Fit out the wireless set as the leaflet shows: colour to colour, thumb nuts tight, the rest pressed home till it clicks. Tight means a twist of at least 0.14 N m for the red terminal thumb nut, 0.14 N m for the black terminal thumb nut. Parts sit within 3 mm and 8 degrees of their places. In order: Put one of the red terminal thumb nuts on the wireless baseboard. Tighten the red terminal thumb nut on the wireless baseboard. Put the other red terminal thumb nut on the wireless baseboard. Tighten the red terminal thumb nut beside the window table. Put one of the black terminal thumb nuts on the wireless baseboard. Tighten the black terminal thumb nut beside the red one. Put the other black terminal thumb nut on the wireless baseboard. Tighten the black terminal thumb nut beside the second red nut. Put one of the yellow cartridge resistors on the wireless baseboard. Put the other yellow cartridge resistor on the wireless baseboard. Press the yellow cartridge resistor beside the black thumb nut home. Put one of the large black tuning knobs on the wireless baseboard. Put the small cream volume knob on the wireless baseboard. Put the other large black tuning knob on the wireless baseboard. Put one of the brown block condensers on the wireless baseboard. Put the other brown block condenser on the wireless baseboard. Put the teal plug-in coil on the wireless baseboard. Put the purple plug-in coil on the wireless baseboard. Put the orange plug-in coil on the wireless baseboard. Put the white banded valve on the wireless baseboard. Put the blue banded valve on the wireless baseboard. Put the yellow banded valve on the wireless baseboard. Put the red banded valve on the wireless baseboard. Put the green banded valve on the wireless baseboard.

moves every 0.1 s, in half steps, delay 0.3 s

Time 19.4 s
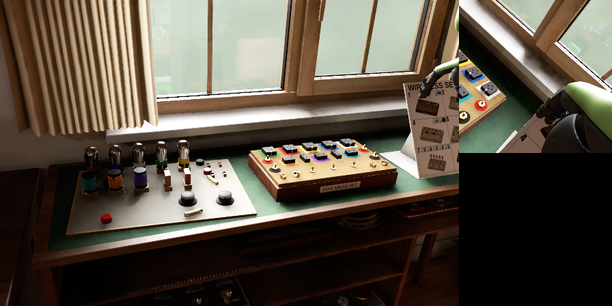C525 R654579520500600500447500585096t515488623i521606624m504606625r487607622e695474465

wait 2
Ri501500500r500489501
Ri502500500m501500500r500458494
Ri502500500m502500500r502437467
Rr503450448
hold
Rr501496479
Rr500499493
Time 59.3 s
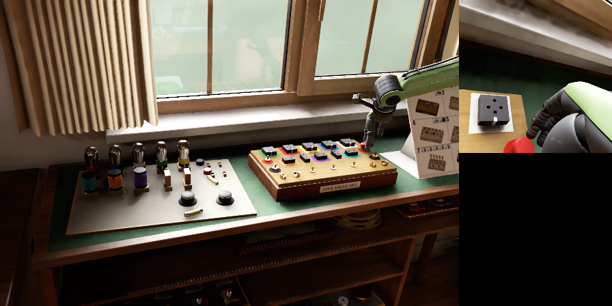C525 R614623537496600492530509595030t519523625i524568625m506568625r490540565e675541502

R499496498507428500500
R501500497510418500500
R499502496511420502500
R501502494509436503500
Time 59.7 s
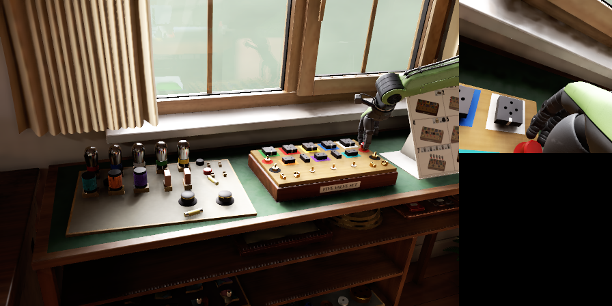C525 R612622537498600492506509599028t516525624i524568625m506568625r490540566e679542504

R499500496508456502500
R499500496504476502500
R499502498
hold
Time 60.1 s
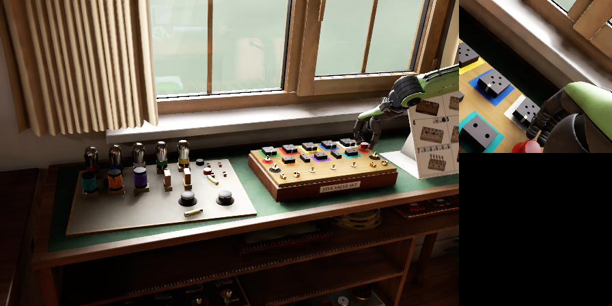C525 R612622537500600499452501588028t515525624i524568625m506568625r490540566e693544512

hold
R499500498t500503500i500497500m500497500
R499500498t500504500m500496500
Ri500497500m500496500
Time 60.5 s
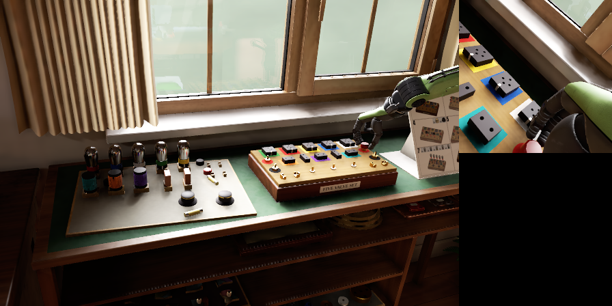C525 R612622537499600501443499582028t515525624i524568625m506568625r490540566e695544513

Rt499503500i500497500m500501500
R501500497t499503500i500496500
R501500497500502500500t499500500i500501500m500499500
R500500500499510498500t501509498i499497499m500493498r500500498
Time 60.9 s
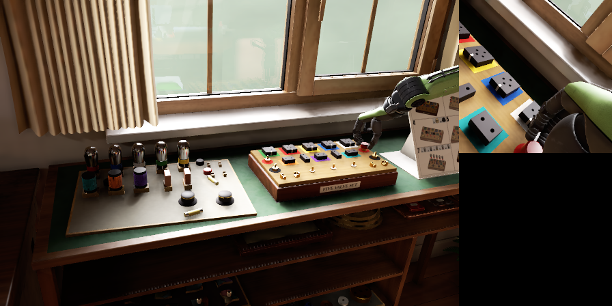C525 R612622537499600501443499582022t516528624i524565625m506565625r490540566e695544513

R500500500496518498500t502519494i498491497m500487496r500500497
R500500500494530499500m500490496
R499500503492540498500m500489496r500500497
R499500503492546498500t504521493i499491497m499488495r500500497
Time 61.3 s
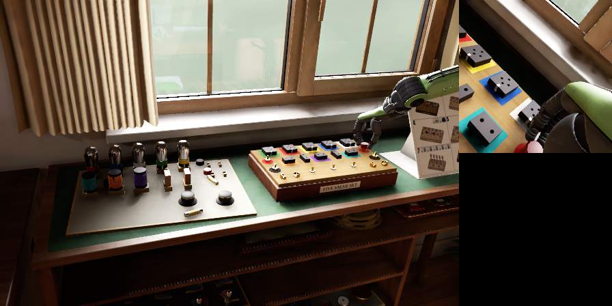C525 R612622537500600500447500585019t515530624i523564625m506565625r490540565e694544512

R501500502492550498500t505524491i499490497m499486495
R502500503493552497500t506527490i499490497m499485494r500500497
R504500502494552499500
R504500502496550501500t508527489r500501497
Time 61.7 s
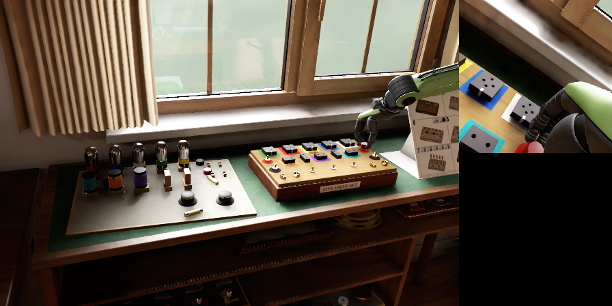C525 R611622537500600494475505597018t513531624i523562624m506565625r490540561e688544509

R504500502496546501500t510526489
R506500501497536499500
R506500501497524499500m499484494r500501498
R506500501499514498500
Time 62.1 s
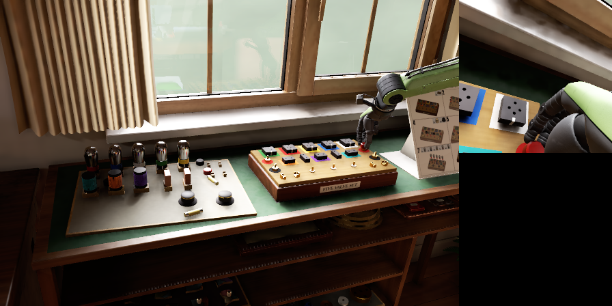C525 R611622537496600491512510599016t510531624i524560624m506565625r490541558e678542504

Rt511526490r500501499
hold
hold
Rt505514496i499496499m500492497
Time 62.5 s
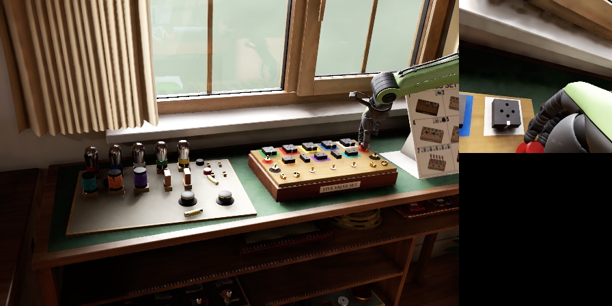C525 R611622537495599490527511596016t511531623i524560624m506565625r490542556e673539501

R503502501500502500500t499500500i500499500m500500501
Rt499499500i500501500m500502500
R504502499500498500500t500498500i500503500m500503500
R503500498502486499500t500498500i500504500m500504500
R502500499502472499500m500502500
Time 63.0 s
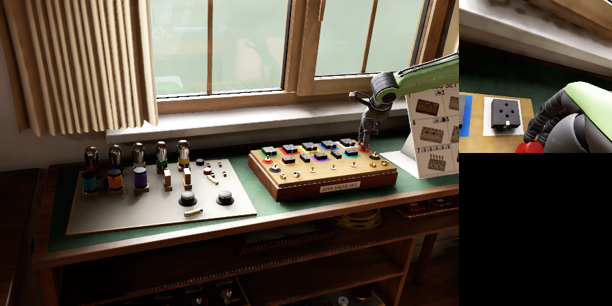C525 R611622537495599490528511595018t512530624i525561624m506566626r490542556e672539501

R500500500504454499500
R499500498504440499500m500499500
R498500497507434500500t501498500i499501500r500499503
R497500495508434502500
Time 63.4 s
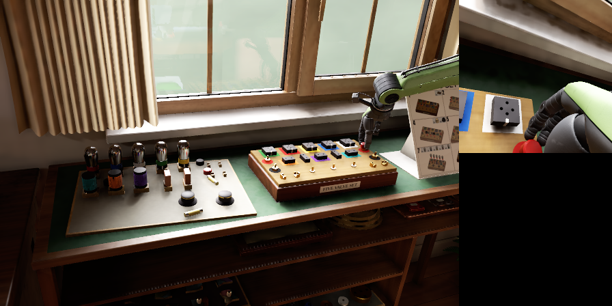C525 R612622537497600491518510598025t512527624i525565625m506569626r490542556e676541503

R499500496507448503500r500499504
R501500497506464501500t502500500i500501501r500499504
R499500498503482501500r500499504
Ri500501500
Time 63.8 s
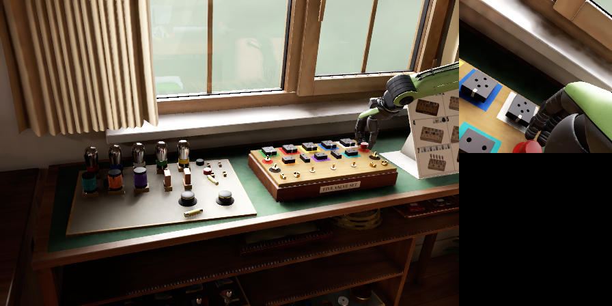C525 R612622537501600495471505596026t512526624i524566625m506568626r490541558e688544509

Rr500500503
Ri500501500
Rt501504500i499496500m500495499r500500503
Rm500494499
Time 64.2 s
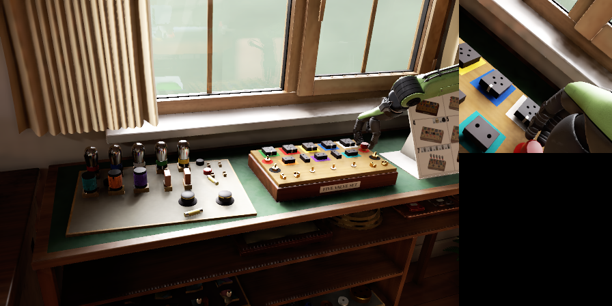C525 R612622537501600498456502590027t514525624i524567625m506568626r490540563e692544511

Rt501504500i500495500r500500501
R501500497t500504500i500501500m501500500
R501500497t501505499i500498499m500497499
Rt502515496i499493498m500492497r500500497
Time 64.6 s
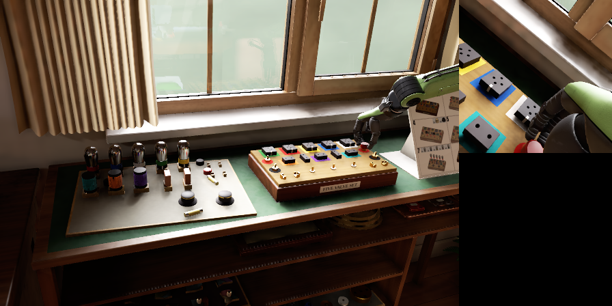C525 R612622537500600498456502590022t515528624i524565625m506566625r490540566e692544511

Rt503523491i498487496m499486494
R500500500498508501500t503525490i498486495m499485493r500500497
R500500500497520499500t502525490i498486495m499484493r500500497
R500500500494532499500t502522492i498488496m500486495r500500497
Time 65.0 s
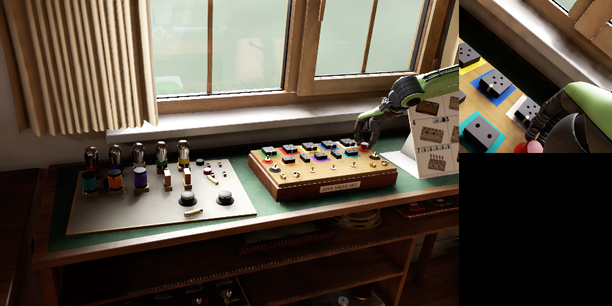C525 R612622537500600498456502590019t515531624i524564625m506566626r490540565e692544511

R500500500494544499500t502517495i498491498m500489497r500500497
R501500502493550500500t504519494m500488496r500500497
R501500502494554499500t506522492i498491497m499486494
R504500502494552499500t508525491i498490497m499485494r500501497
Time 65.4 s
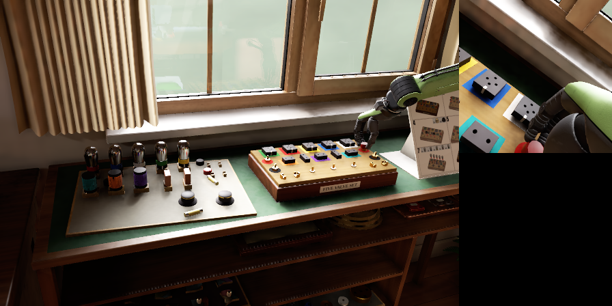C525 R612622537500600495469504595017t514531624i524562625m506565625r490540561e689544509

R506500501496548498500t511525491i498491497m499484494
R507500500497540499500m499484493
R509502499497528499500t508523491i498494498r500501499
R511502498499514498500t502519493i499496498m498485494
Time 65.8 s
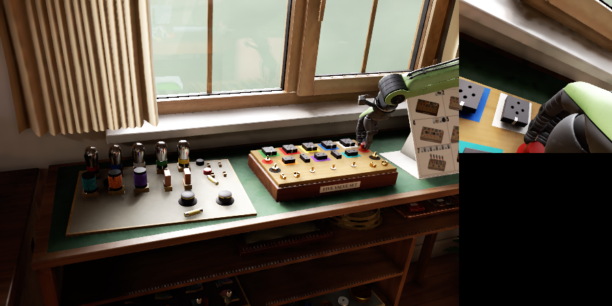C525 R611622537497600491506509599016t509531623i524560624m507566625r490541558e679542504

Rt496513495m498484494r500502499
Rt494510496i499495498m499486495
hold
Rt494506498m499487495
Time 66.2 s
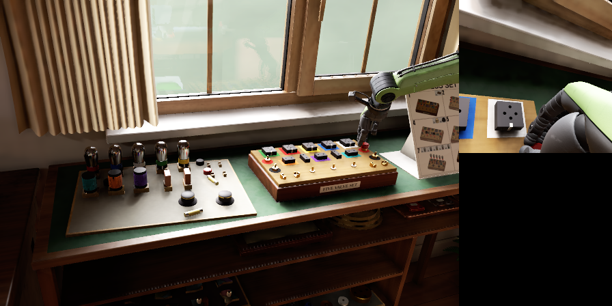C525 R610622538494599490526511596003t524543620i523556624m507565625r490542556e672539502

R513504494501502497500t493500500i500499499m499491496r500499503
Rt492489503i500506501m499498498r500497506
Rt491481505i501511502m499503500r500499507
R512504492501498497500t490479505i501512502m499504500r500498507
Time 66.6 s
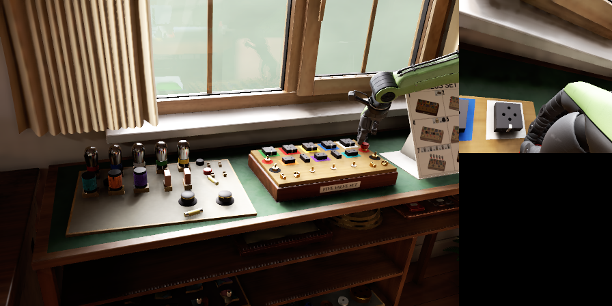C525 R610622538494599490527511596001t524545620i523556623m507565626r490543555e672539502

R512504492501486497500t487477505i501507501r500499505
R510506493502472496500t487482502i500502500
R500502500504454499500t496495500
R498500501506442501500t502503500
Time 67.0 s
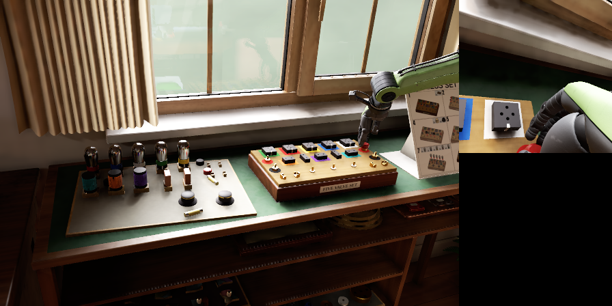C525 R611622537495599490526511596023t519530624i524568625m506568625r490541564e672539502

R499500498507436500500t504505500m500499500
R498500497507438500500t503504500
R499500496506452501500
R499500496506466501500
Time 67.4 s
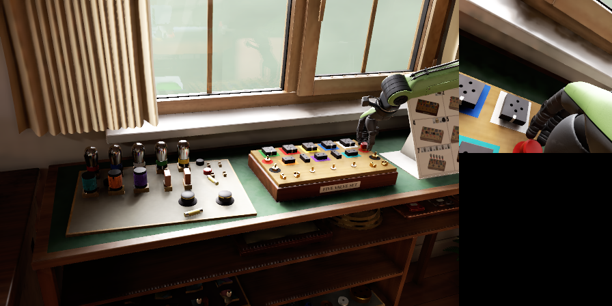C525 R612622537499600493490507599031t513522625i524568625m506569625r490540566e682543506

R499500498503482501500
R499500498501494502500
R500502500
hold
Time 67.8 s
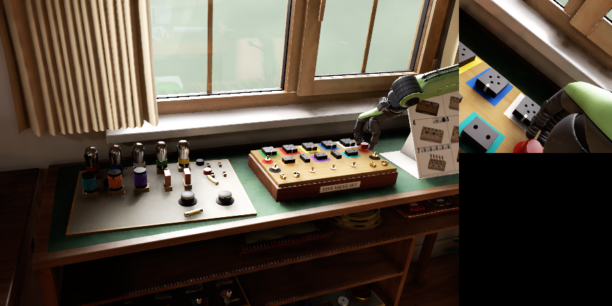C525 R612622537501600497459503591028t515525625i524568625m506568625r490540566e691544510

hold
Rt500505500i500496500m500496500
Rt500506500m500495500
R499498498t500506500i500496500m500495500
Rt500501499i500499500m500499499
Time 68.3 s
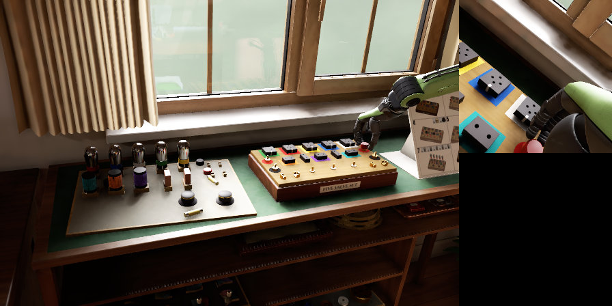C525 R612622537500600498458502591028t515525625i524568625m506568625r490540566e691544511

Rt501511496i499495498m500494497r500500499
Rt502521492i498490497m500489495r500500497
Rt503527490i498487496m500486494
Rt502518494i499491498m500489496r500500497
Ri499492498m499490496r500500497
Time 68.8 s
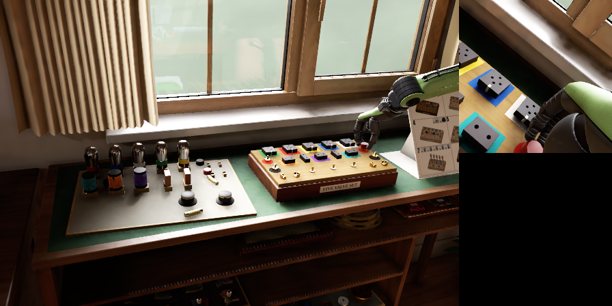C525 R612622537500600498458502591020t515530624i524565625m506566626r490540566e691544511

hold
R499498498500502500500r500500497
R500498500498510501500
R500498500497518499500r500501497
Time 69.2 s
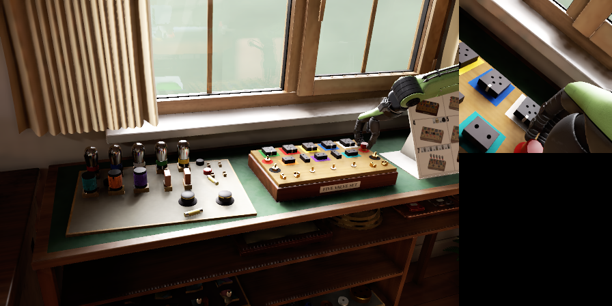C525 R612622537500600497458502591018t515531624i524564625m506565625r490540562e691544511

R500498500494530499500
R500498500494542499500t502519494i499492497m500490496r500501498
R501498502494550499500t504521492i498491496m500488495r500501499
R501498502494552499500t506524491i498490496m500486494
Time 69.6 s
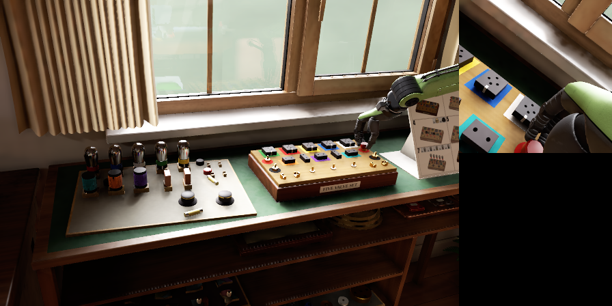C525 R612622537500600496464504593018t515531624i524564625m505565625r490540558e690544510

R503498501494550499500t508526490r499501499
R504498499496546498500t511526490r499501499
R504498499497538499500m499485494
R504498499498528501500t514526490
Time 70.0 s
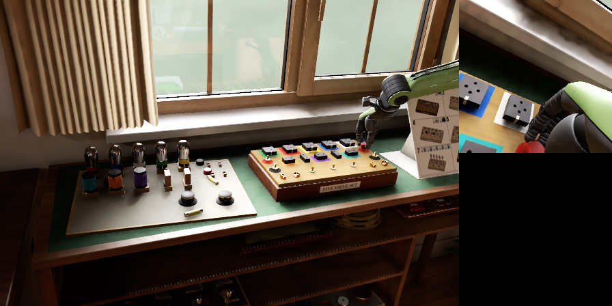C525 R611622537498600492498508600017t509531623i524561624m506565625r490542557e681543505

hold
Rt516526490m499484493
R506500498499502498500
hold
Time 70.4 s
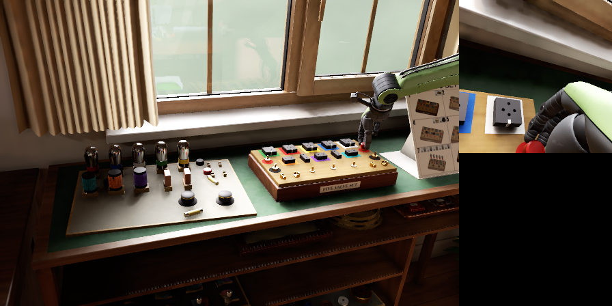C525 R611622537495599491525511596016t507532623i524561624m507566625r489543556e674540502

Rt505524490
R508500497t498515494i498494498m499487495
Rt494497502i500499500m500497499
Rt493484506i501503501m500503501
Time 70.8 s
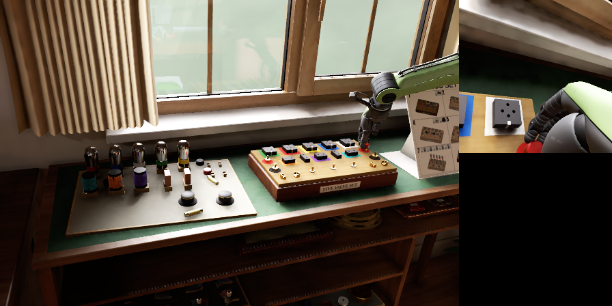C525 R611622537495599490527511596011t523536623i524560624m506566625r489543556e673539501

Rt493483506i501504501m501505501
R505500489t492482505i501505500m500506500
R506490491501500497500i500503500m500503500
R503472498504500495500t494491502i500501500
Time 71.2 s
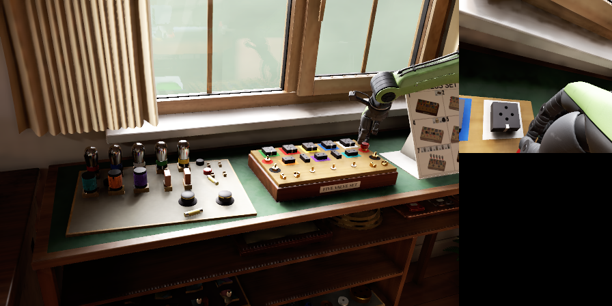C525 R611622538495599491528511595000t528548618i523559624m506564625r489543556e672539502

R499442506507502493500t498496501
R496418512508506490500t498496501i500501500r500499503
R495406518508506490500t497497501i500503501r501498506
R496408522509504492500t497496500i500505501m500502500r501498508
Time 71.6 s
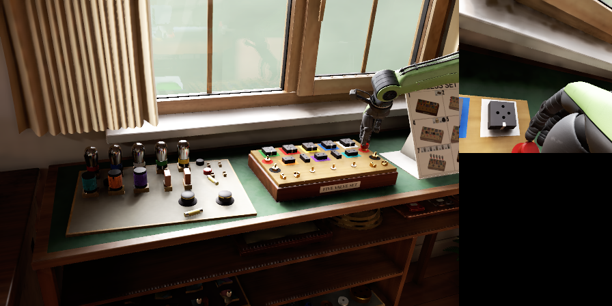C525 R612619537497600492528509595021t520530623i524564624m506569625r489543556e674540502

R500424529509502496500t497497500i500505501
R503444529509498499500t498497500m500501500r500499504
R503470518
Rr500500502
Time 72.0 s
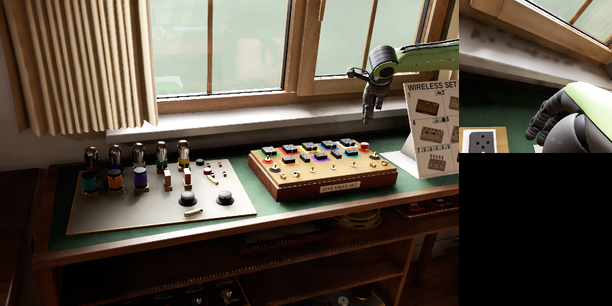C525 R611600541503600499532500595027t517526624i524567625m506569625r490541561e674536508

R500500500500500500500
hold
hold
B504500500
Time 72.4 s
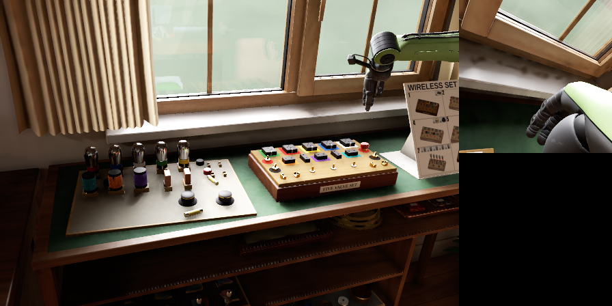C525 R611592545504600503532496595031t515523624i524570625m506570625r490540565e675535512

B511500501
B519500501
B528500501
B536500501
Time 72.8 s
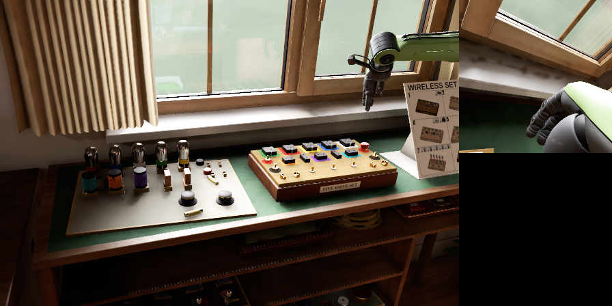C525 R611592545504600503532496595032t515523624i524570625m506570625r490540566e675535512

B542500501
B548500501
B554500502
B560500502
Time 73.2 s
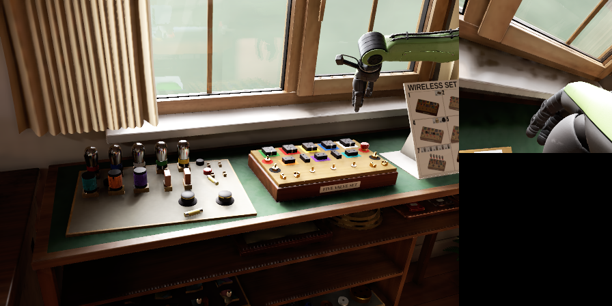C525 R600592541503600503531496595032t515523624i524570625m506570625r490540566e663535508

B564500502
B567500502
B569500502
B570500502
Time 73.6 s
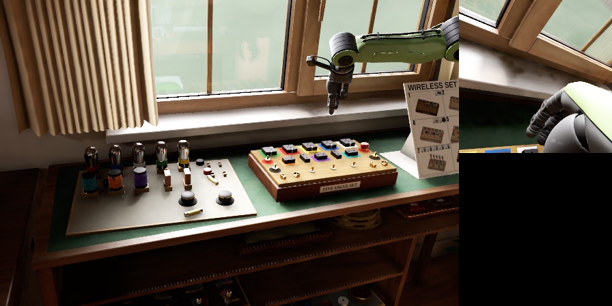C525 R577592534503600503531496595032t515523624i524570625m506570625r490540566e641535501

B570500502
B569500503
B568500503
B566500502
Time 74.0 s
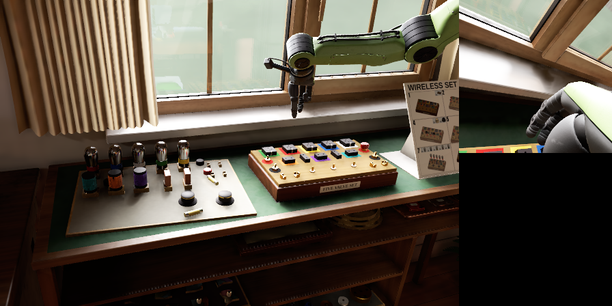C525 R548592524504600503531496595032t515523624i524570625m506570625r490540566e612535491

B562500502
B557500502
B552500501
B546500501
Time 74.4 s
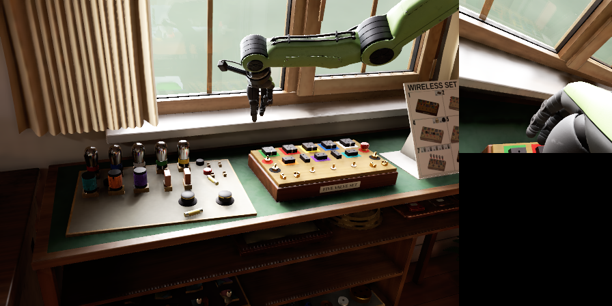C525 R518592514504600503530496595032t515523624i524570625m506570625r490540566e583535482

B539500501
B532500501
B525500501
B517500501
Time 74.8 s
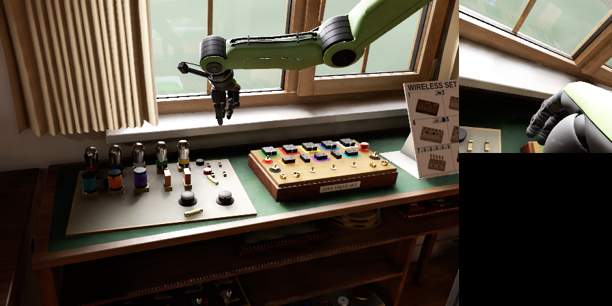C525 R496592506504600503529496595032t515523624i524570625m506570625r490540566e561535474

B508500500
hold
hold
R503500501 B500500500
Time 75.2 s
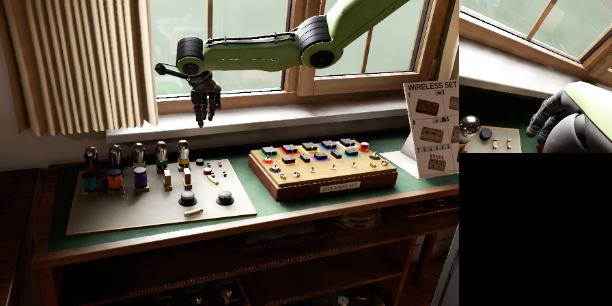C525 R485592502504600503529496596032t515523624i524570625m506570625r490540566e550535470

R499508498e500508500
R496522498e500522500
R499536498e500536500
R501546502e499542498
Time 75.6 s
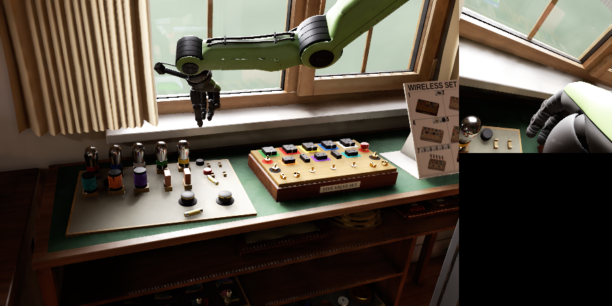C525 R485592502503600503529496596032t515523624i524570625m506570625r490540566e549535470

R501552502e501544497
R499550498e499544498
R499546498e500544500
R499544498e500544500
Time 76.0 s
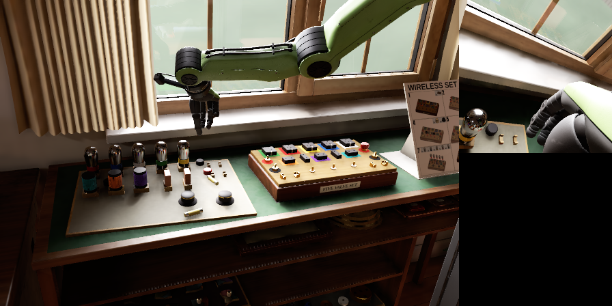C525 R484600502504600503529496596032t515523624i524570625m506570625r490540566e549541470

R500544500e500544500
R500542500e500544500
R500544500e500544500
R499544498e500544500
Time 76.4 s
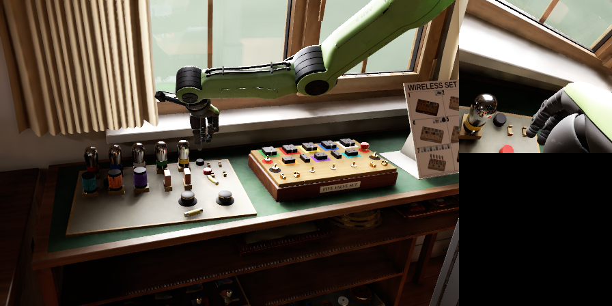C525 R484611502503600503529496596032t515523624i524570625m506570625r490540566e549552470

R501538497e501542502
R500524500e499534503
hold
R500500500
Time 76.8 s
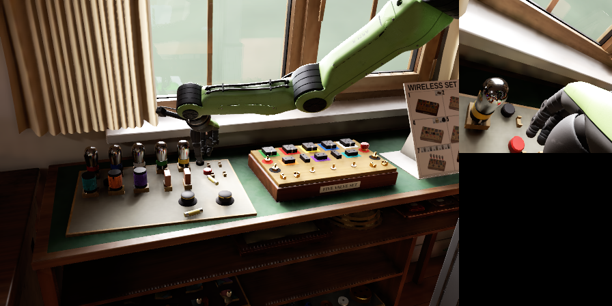C525 R484620502503600503529496596032t515523624i524570625m506570625r490540566e549562470

hold
hold
hold
R502502511502500499500
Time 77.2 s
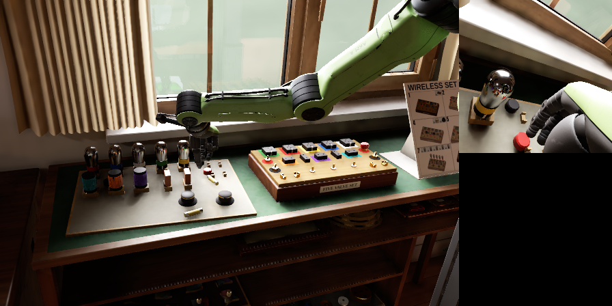C525 R484623502504600503529496596032t515523624i524570625m506570625r490540566e549566470

R504502521502502499500
R509502535504504499500
R508502542504504499500
R507510533
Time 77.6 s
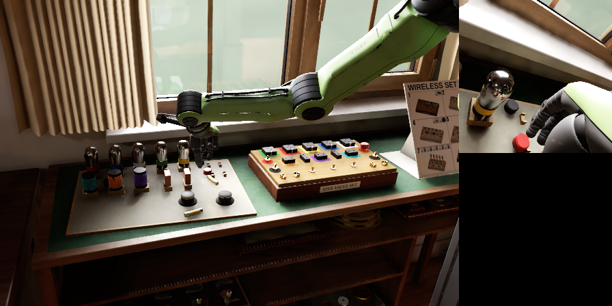C525 R485624503504600504529495596032t515523624i524570625m506570625r490540566e549566470

R504512517
R502508506
hold
hold
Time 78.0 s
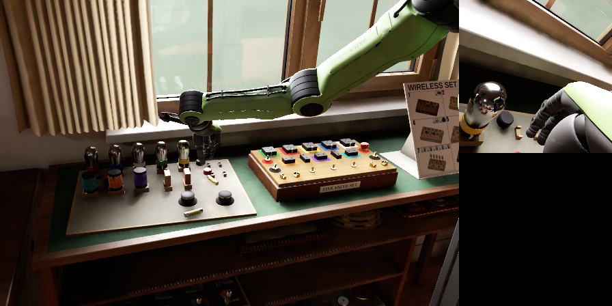C525 R486625511505600505531493595032t515523624i524570625m506570625r490540566e548564472

R504514499499506503500
R508528502499510503500
R506538501497506502500
R503540501497502502500t500504500i500496500m500496500
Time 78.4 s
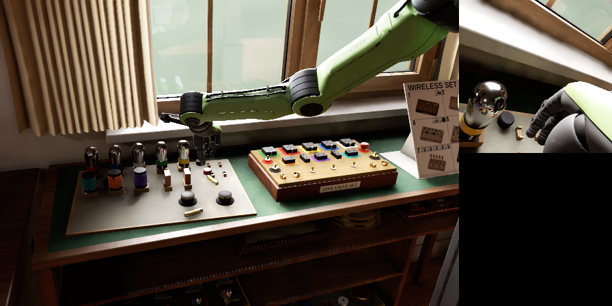C525 R486626511504600505532494595032t515523624i524570625m506570625r490540566e548564472

R503534501497498502500t500509500i500492500m500492500
R502524499t500505499i499498499m500498499r500500499
R500512500499498503500t500502500i500497500m500497500r499500500
Rt500501500
